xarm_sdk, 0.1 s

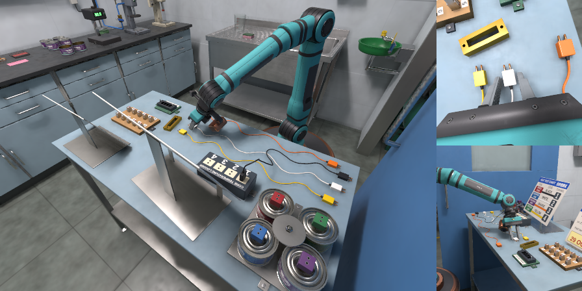R 672 -178 17, 15 -48 -86, -96 -29 0, 35. Base. Camera 1059 502 584, -45 -59 -67, -78 63 -2
arm.set_servo_cartesian([671.5, -178.4, 16.9, -179.8, -30.2, -73.4])
arm.set_gripper_position(268)
base.move(0.0, 0.0, 0.0)

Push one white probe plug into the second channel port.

arm.set_servo_cartesian([671.5, -177.9, 16.7, -179.8, -30.2, -73.4])
arm.set_gripper_position(0)
base.move(-0.1, 0.2, 0.0)
